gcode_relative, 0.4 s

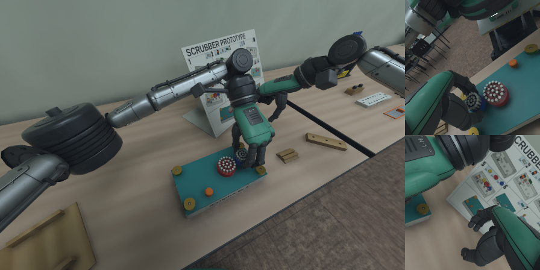R 598 -195 95, 0 0 -100, 55 83 0, 42, tips 15 18 125, 24 75 126, 6 75 125, -10 40 66, -22 39 59. L 451 -107 69, -7 -2 -100, 91 41 -7, 29, tips 17 -23 124, 24 -67 126, 7 -66 126, -10 -43 56, -22 -42 51. Base. Head 0 26. Camera 245 0 369, 69 0 -72, 0 -100 0

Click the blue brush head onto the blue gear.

T2 G91 G1 X0.5 Y-0.2 Z-3.9 A0.0 B0.0 C0.0 S14.3
